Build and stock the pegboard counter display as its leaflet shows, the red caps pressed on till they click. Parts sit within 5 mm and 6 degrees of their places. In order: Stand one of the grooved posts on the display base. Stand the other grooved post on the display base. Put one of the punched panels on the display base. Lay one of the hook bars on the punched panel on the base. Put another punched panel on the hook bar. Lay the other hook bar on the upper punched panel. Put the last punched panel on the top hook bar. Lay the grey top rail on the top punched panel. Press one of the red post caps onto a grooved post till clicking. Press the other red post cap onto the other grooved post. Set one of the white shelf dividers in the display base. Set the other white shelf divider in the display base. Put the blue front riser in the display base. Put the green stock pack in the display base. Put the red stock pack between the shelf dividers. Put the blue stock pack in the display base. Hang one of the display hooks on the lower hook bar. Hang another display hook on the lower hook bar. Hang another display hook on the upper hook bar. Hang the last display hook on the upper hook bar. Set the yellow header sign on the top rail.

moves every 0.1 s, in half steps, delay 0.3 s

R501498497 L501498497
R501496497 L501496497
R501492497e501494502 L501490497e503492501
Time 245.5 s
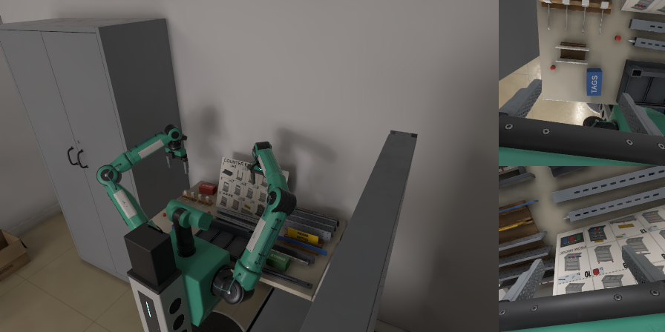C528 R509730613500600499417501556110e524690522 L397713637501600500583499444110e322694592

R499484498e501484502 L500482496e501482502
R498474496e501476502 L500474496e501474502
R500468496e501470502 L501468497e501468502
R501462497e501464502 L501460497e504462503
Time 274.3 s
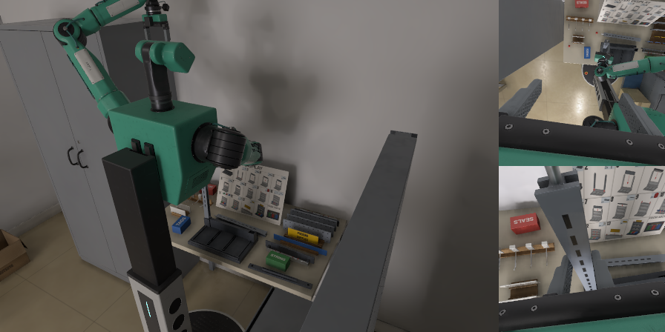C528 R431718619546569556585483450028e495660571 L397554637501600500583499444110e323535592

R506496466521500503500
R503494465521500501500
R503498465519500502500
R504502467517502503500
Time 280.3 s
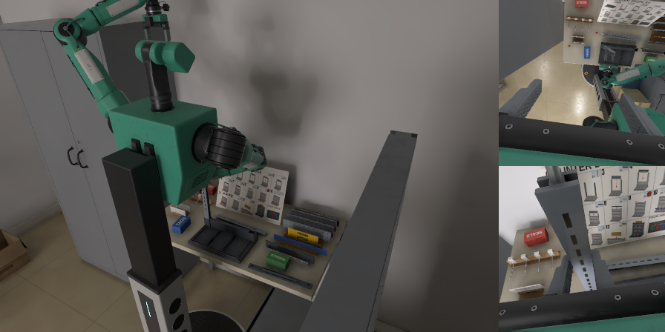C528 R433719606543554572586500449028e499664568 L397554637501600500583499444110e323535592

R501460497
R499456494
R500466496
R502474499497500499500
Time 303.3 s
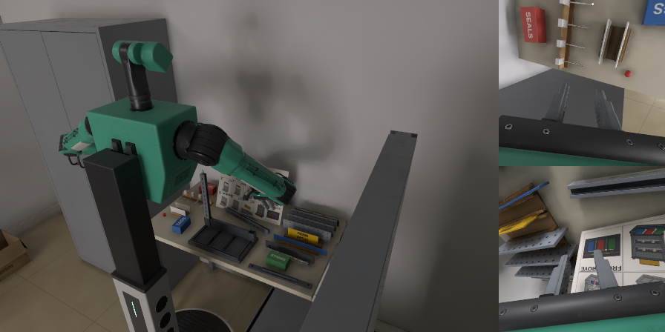C528 R518761607545589494435537566034e524682528 L377731649519593531454536419036e280657606

R479500499510534493500
R477502498511534495500
R477502498511534495500
R479502497510536493500
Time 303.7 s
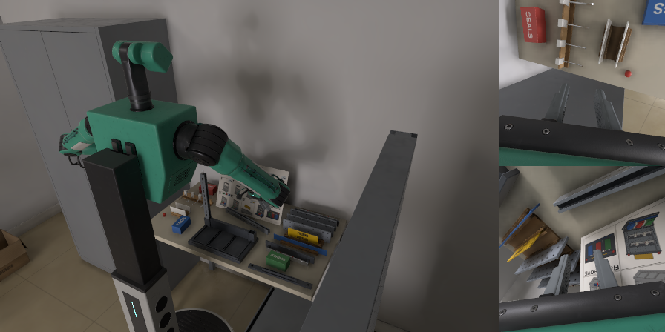C528 R513762607547587488457535583034e518685531 L377731649519593531454536419036e280657606

R478500500510536493500
R479502499510534493500
R479502497511534495500
R479502497511534495500
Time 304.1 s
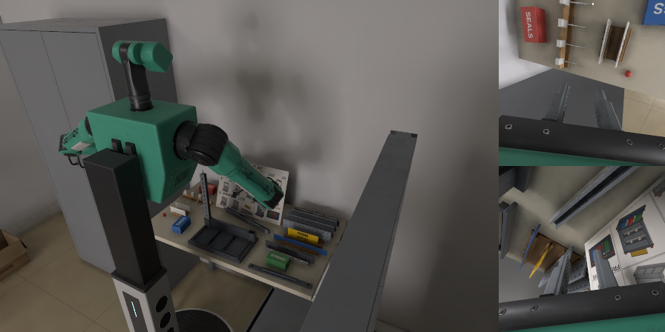C528 R507762608547586482483529594034e512689533 L377731649519593531454536419036e280657606

R479502499510534493500e474506515
R479504499510534493500e475504517
R479504499511534495500
R479504497511534495500
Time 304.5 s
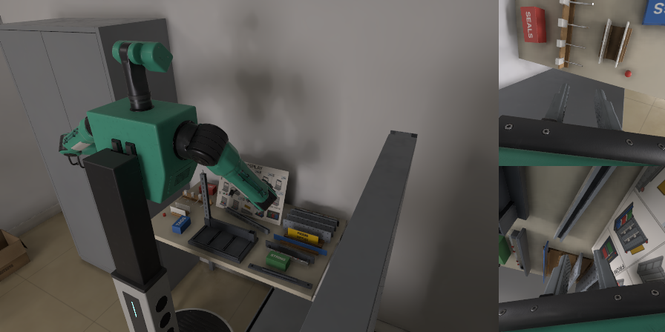C528 R503763608546586477509522597034e505692535 L377731649519593531454536419036e280657606

R480506496510536493500
R481508498510536493500
R481510498511534495500
R483514497511532495500
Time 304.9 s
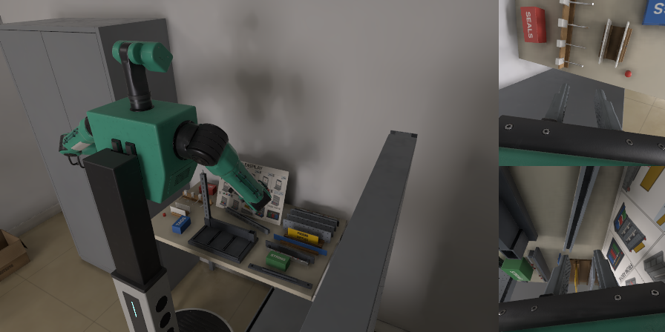C528 R498764608543586471536513593034e499693537 L377731649519593531454536419036e280657606

R487520495508530494500
R493522495507522497500
R497520495505512497500
R501512493502506499500
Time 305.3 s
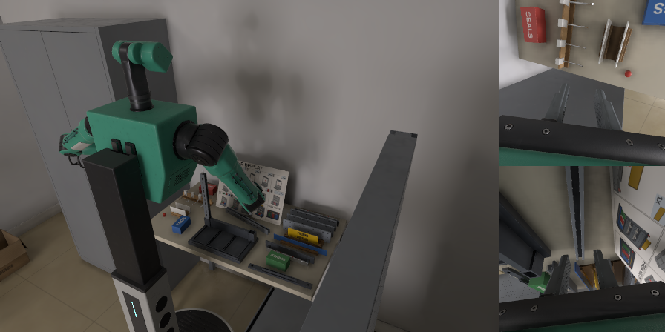C528 R494767608539586467559504580034e493695538 L377731649519593531454536419036e280657606

hold
hold
hold
R501512502502498499500
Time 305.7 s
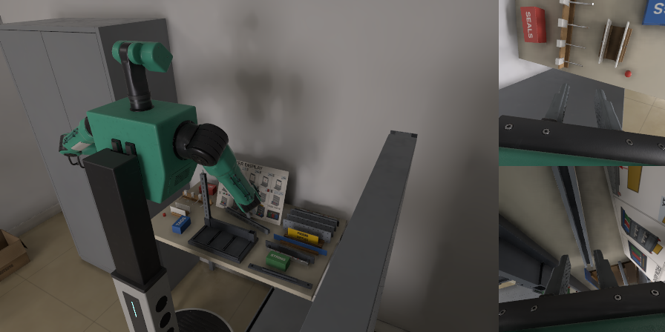C528 R493771607537586465568500573034e490696539 L377731649519593531454536419036e280657606

R501526502
R502532499500498500500
R505534497500498500500
R507534497502498499500
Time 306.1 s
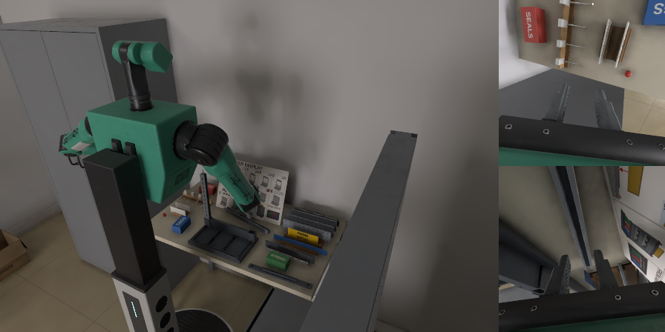C528 R493773608537586466568500573034e490696539 L377731649519593531454536419036e280657606

R506528495502498499496e495494513
R504522494
R505516493
R502508495
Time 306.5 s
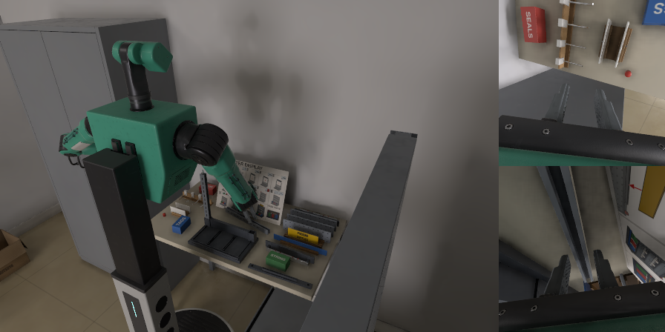C528 R494781607538586466567500574034e486696541 L377731649519593531454536419036e280657606

hold
hold
R501498497500500500471
hold
